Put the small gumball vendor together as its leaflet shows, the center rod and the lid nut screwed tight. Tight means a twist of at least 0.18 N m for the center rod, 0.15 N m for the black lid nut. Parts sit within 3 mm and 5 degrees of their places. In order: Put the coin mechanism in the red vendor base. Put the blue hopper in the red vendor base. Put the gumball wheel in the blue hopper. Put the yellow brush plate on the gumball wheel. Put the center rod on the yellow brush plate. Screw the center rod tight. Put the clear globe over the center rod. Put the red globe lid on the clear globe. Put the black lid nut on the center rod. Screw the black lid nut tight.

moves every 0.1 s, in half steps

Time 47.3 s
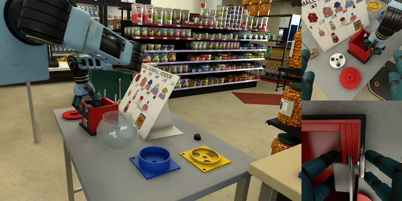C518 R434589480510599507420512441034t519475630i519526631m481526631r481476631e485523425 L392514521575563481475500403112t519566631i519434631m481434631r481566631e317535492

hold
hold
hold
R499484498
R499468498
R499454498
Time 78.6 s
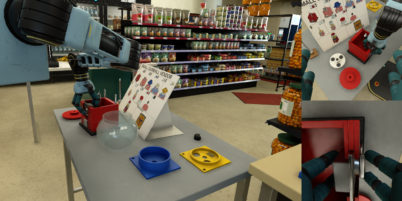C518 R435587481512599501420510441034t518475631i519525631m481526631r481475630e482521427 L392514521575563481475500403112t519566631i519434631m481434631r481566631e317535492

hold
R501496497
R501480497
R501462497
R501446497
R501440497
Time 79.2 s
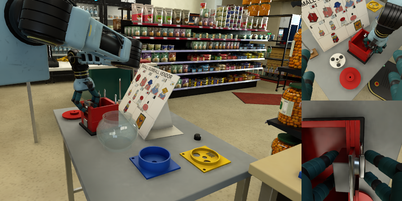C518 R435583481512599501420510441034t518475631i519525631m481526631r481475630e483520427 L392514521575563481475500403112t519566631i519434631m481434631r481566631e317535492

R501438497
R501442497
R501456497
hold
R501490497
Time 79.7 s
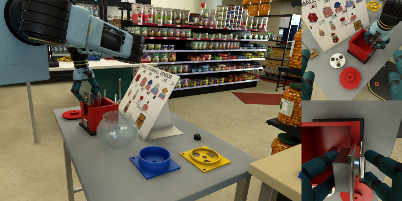C518 R435573481512599501420510441034t518475631i519525631m481526631r481475630e484515428 L392514521575563481475500403112t519566631i519434631m481434631r481566631e317535492

hold
hold
R499498498498500511500
R499498498496500519500
R500498500495502518500
hold
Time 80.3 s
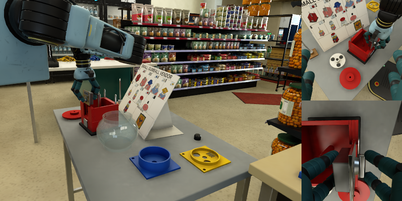C518 R434573481504600499419503441034t518475631i519525631m481526631r481475630e486517427 L392514521575563481475500403112t519566631i519434631m481434631r481566631e317535492

R501498497
R499498496501500502500
hold
hold
hold
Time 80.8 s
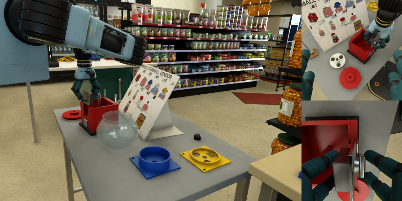C518 R434573481503600499419501441034t518475631i519525631m481526631r481475630e486517426 L392514521575563481475500403112t519566631i519434631m481434631r481566631e317535492

hold
R499498498
hold
R499500498
R501504497
R501508497
R501512497
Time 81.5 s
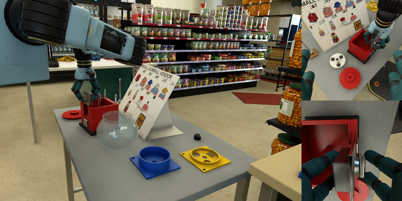C518 R434574481502600499419501441034t518475631i519525631m481526631r481475630e486517426 L392514521575563481475500403112t519566631i519434631m481434631r481566631e317535492

R501512497
R501498497
hold
hold
hold
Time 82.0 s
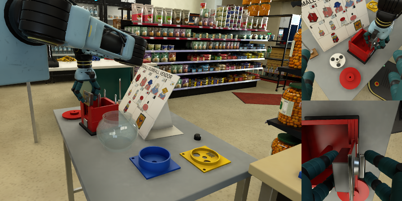C518 R434574481502600499419501441034t518475631i519525630m481526631r481475630e486517426 L392514521575563481475500403112t519566631i519434631m481434631r481566631e317535492

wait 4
R501502497
hold
hold
R501502497
hold
hold
R499500498
R501500497
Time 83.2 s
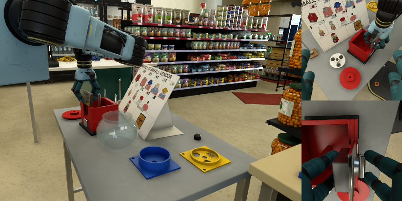C518 R434574481502600499419501441034t519475631i519525630m481526631r481475630e486517426 L392514521575563481475500403112t519566631i519434631m481434631r481566631e317535492

R503498498
R502496496
R501496494
R497494495
R498496497
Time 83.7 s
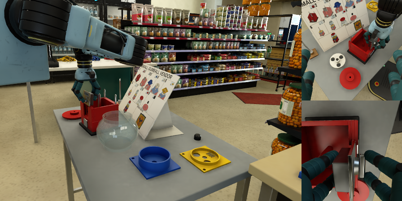C518 R434574481503600499419501441034t518475631i519525630m481526631r481475630e486517426 L392514521575563481475500403112t519566631i519434631m481434631r481566631e317535492

R499498498
R500502500
R501504497
R501506497
hold
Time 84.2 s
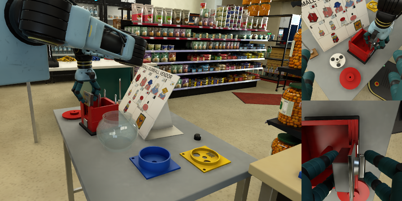C518 R434574481503600499419501441034t518475631i519525630m481526631r481475630e486517426 L392514521575563481475500403112t519566631i519434631m481434631r481566631e317535492

R499504498
hold
R498504497499500498500
hold
R501504497498498497500
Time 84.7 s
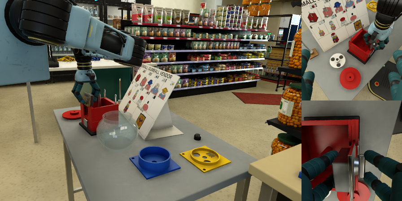C518 R434576481503600498419502441034t518475631i519525630m481525631r481475630e485518426 L392514521575563481475500403112t519566631i519434631m481434631r481566631e317535492

R501502497498498497500
R501504497497498495500
hold
R499504498498500497500
R499504498498500497500
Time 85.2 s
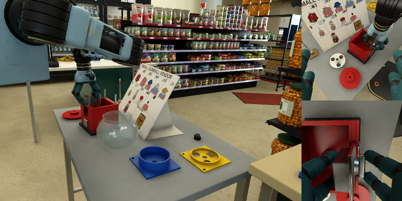C518 R434577481506600496420502440034t519475631i519525630m481525631r481475630e484518427 L392514521575563481475500403112t519566631i519434631m481434631r481566631e317535492

R501506497498500497500
R501506497498500497500
R501504497498500497500
R501504497
R501504497496500498500
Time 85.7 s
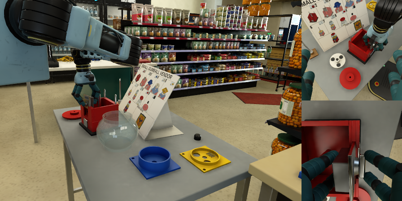C518 R435578481508600494420503440034t518475631i519525630m481526631r481475630e483518428 L392514521575563481475500403112t519566631i519434631m481434631r481566631e317535492

R501506497
R501506497496500498500
hold
R501504497496500498500
hold
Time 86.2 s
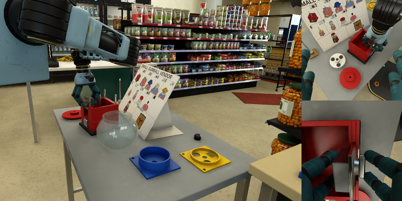C518 R434579481509599492420502440034t518475631i519525630m481526631r481475630e481518429 L392514521575563481475500403112t519566631i519434631m481434631r481566631e317535492

R502504496
R502504496499500498500
R499504496501500497500
R499506496
R499506496503500498500
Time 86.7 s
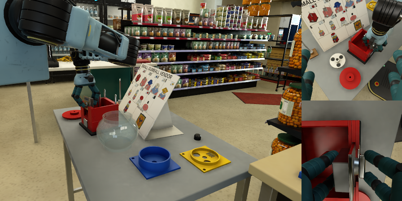C518 R434580481510599492420503440034t518475631i519525630m481525631r481475630e481518429 L392514521575563481475500403112t519566631i519434631m481434631r481566631e317535492

hold
R502504496503500498500
R502504496503500498500
R502504496
R502504496503500501500
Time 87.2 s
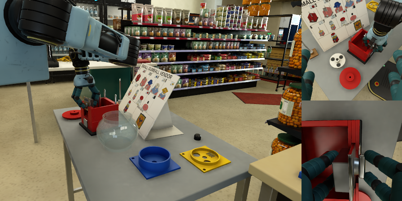C518 R434581481511599494420506440034t518475631i519525630m481526631r481475630e481518429 L391514521575563481475500403112t519566631i519434631m481434631r481566631e317535492

R501504497503500501500
R501506497503500501500
R501504497503500501500
R501504497503500501500
R501504497503500501500
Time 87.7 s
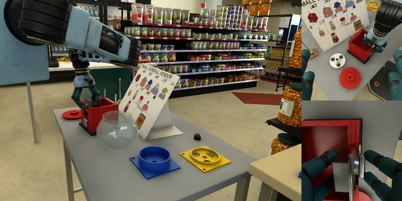C518 R434582481511599496420506440034t518475631i519525630m481526631r481475630e482519428 L392514521575563481475500403112t519566631i519434631m481434631r481566631e317535492

hold
R502502499
R501502497
R501504497
hold
R501504497t500517494i500473489r500524492
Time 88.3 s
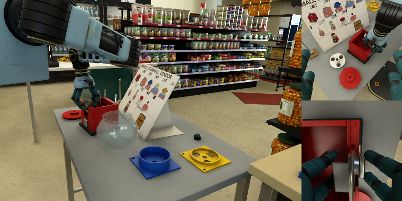C518 R434582481510599497420507440034t519475631i519525630m481526631r481475630e482519428 L392514521575563481475500403112t519566631i519434631m481434631r481566631e317535492

hold
R501504497
hold
R501504497
R501504497503500501500
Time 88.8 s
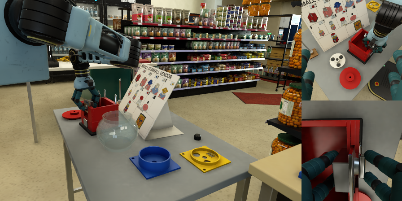C518 R434583481510599497420507440034t519475630i519525630m481526631r481475630e482520428 L392514521575563481475500403112t519566631i519434631m481434631r481566631e317535492

hold
R503504498503500501500
hold
R501502497503500501500
R501502497
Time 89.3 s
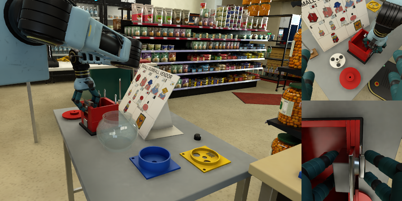C518 R434584481510600499420507440034t519475630i519525631m481526631r481475630e483520427 L392514521575563481475500403112t519566631i519434631m481434631r481566631e317535492

R501504497
hold
R501502497
hold
R501502497502498499500
